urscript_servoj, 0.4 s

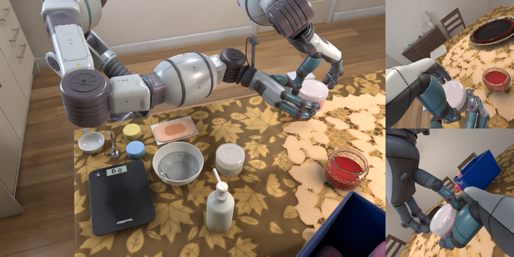R joints -63 138 89 104 2 -71 172, 954 -129 192, 85 46 -26, 48 -87 2, 77, tips 21 8 153, 30 104 154, 6 105 154. L joints 133 -6 -86 46 55 -102 93, 958 -123 233, 0 1 -100, -67 -74 -1, 89, tips 20 -4 153, 31 -113 155, 7 -113 154. Torso joints 287. Camera 1010 -897 768, -36 61 -71, 87 49 -1
servoj([-1.0986, 2.4030, 1.5471, 1.8235, 0.0356, -1.2415, 2.9962]) # right
rq_move(90) # right
set_thumb([0.021, 0.008, 0.153]) # right
set_index([0.030, 0.104, 0.154]) # right
set_middle([0.006, 0.105, 0.154]) # right
servoj([2.3242, -0.1040, -1.5003, 0.7959, 0.9654, -1.7813, 1.6263]) # left
rq_move(64) # left
set_thumb([0.020, -0.004, 0.153]) # left
set_index([0.031, -0.113, 0.155]) # left
set_middle([0.007, -0.113, 0.154]) # left
set_torso([0.287])

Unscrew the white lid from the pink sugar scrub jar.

servoj([-1.0975, 2.4039, 1.5480, 1.8243, 0.0372, -1.2426, 2.9960]) # right
rq_move(121) # right
set_thumb([0.025, 0.049, 0.147]) # right
set_index([0.030, 0.077, 0.151]) # right
set_middle([0.006, 0.089, 0.151]) # right
servoj([2.3214, -0.0352, -1.4850, 0.9133, 0.9613, -1.7102, 1.5152]) # left
rq_move(46) # left
set_thumb([0.021, 0.002, 0.153]) # left
set_index([0.030, -0.117, 0.155]) # left
set_middle([0.005, -0.117, 0.154]) # left
